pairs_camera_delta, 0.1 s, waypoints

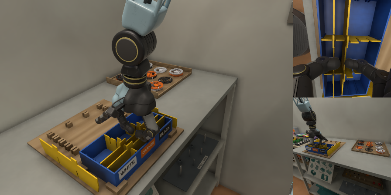R -35 111 631, -3 84 54, -80 -34 49, 8, tips 0 -16 157, 30 123 159, 0 15 160, -30 121 160. Base. Camera 1339, -5 -87 -49

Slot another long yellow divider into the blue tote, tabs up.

position x=+0 y=+8 z=+4 rotation rx=+0.1 ry=-0.1 rz=+0.0 grip=+1 thumb thumb_x=+0 thumb_y=-2 thumb_z=+1 index index_x=+0 index_y=+2 index_z=-2 middle middle_x=+0 middle_y=+0 middle_z=+0 ring ring_x=+0 ring_y=+5 ring_z=-4 | base forward=+0 left=+0 turn_left=+0.0
